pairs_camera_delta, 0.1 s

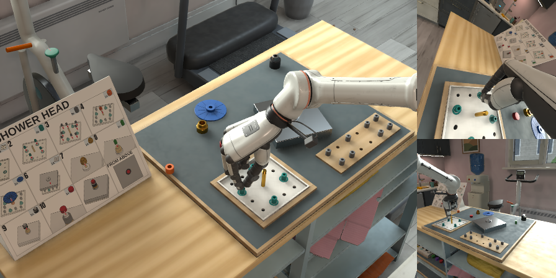R 88 108 1463, 0 72 70, -98 15 -16, 0, tips 21 58 175, 24 75 179, 9 63 92, -14 60 82, -30 58 74. Base. Camera 2008, 0 -72 -69

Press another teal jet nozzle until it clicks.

position x=+3 y=-1 z=-13 rotation rx=+0.1 ry=+0.6 rz=-0.7 thumb thumb_x=+0 thumb_y=+1 thumb_z=+0 index index_x=+0 index_y=-4 index_z=-1 middle middle_x=+0 middle_y=+0 middle_z=+2 ring ring_x=+0 ring_y=-1 ring_z=+2 little little_x=+0 little_y=+0 little_z=+1 | base forward=+0 left=+0 turn_left=+0.0
